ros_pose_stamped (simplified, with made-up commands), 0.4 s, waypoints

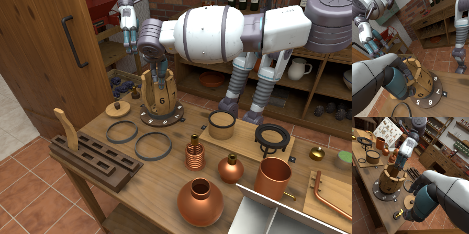R 561 -256 267, -1 0 -100, 64 77 0, 60, tips 21 18 153, 29 98 154, 6 98 155. L 597 -16 204, 0 -4 -100, 43 90 -3, 23, tips 22 -36 153, 29 -79 155, 5 -80 154. Base. Camera 996 644 654, -44 -63 -64, -79 61 -6
right_pose: {position: {x: 0.5612, y: -0.2565, z: 0.2671}, orientation: {x: -0.342, y: -0.940, z: 0.001, w: 0.003}}
right_gripper: {position: 0.0598}
right_thumb: {thumb_x: 0.0211, thumb_y: 0.0177, thumb_z: 0.1532}
right_index: {index_x: 0.0294, index_y: 0.0976, index_z: 0.1543}
right_middle: {middle_x: 0.0060, middle_y: 0.0981, middle_z: 0.1546}
left_pose: {position: {x: 0.5965, y: -0.0161, z: 0.2039}, orientation: {x: 0.220, y: 0.975, z: -0.017, w: 0.005}}
left_gripper: {position: 0.0227}
left_thumb: {thumb_x: 0.0216, thumb_y: -0.0365, thumb_z: 0.1531}
left_index: {index_x: 0.0295, index_y: -0.0795, index_z: 0.1547}
left_middle: {middle_x: 0.0053, middle_y: -0.0797, middle_z: 0.1544}
base: {forward: 0.0000, left: 0.0000, turn_left: 0.000}

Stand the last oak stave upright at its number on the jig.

right_pose: {position: {x: 0.5609, y: -0.2565, z: 0.2673}, orientation: {x: -0.337, y: -0.941, z: 0.001, w: 0.001}}
right_thumb: {thumb_x: 0.0212, thumb_y: 0.0174, thumb_z: 0.1532}
right_index: {index_x: 0.0294, index_y: 0.0970, index_z: 0.1543}
right_middle: {middle_x: 0.0060, middle_y: 0.0975, middle_z: 0.1546}
left_pose: {position: {x: 0.6544, y: -0.0231, z: 0.2439}, orientation: {x: 0.055, y: 0.998, z: -0.023, w: 0.012}}
left_gripper: {position: 0.0246}
left_thumb: {thumb_x: 0.0216, thumb_y: -0.0349, thumb_z: 0.1531}
left_index: {index_x: 0.0295, index_y: -0.0808, index_z: 0.1547}
left_middle: {middle_x: 0.0053, middle_y: -0.0810, middle_z: 0.1544}
base: {forward: -0.0002, left: 0.0000, turn_left: -0.001}
